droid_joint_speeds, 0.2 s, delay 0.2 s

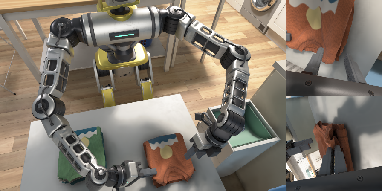R joints 64 21 -79 53 -45 56 2, 555 4 744, 0 88 -47, 0 -47 -88, 4. L joints 78 40 -83 77 97 -72 34, 541 166 777, 5 -36 -93, 1 93 -36, 45. Torso joints 283. Base. Camera 727 -79 1439, -60 15 -79, 24 97 1

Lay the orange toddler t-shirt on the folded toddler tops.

[0.00, -0.01, 0.00, -0.01, 0.00, 0.00, -0.01, 0.94, 0.18, -0.18, -0.31, 0.02, -0.17, -0.05, 0.31, 0.59, 0.003, 0.000, 0.000, 0.00]
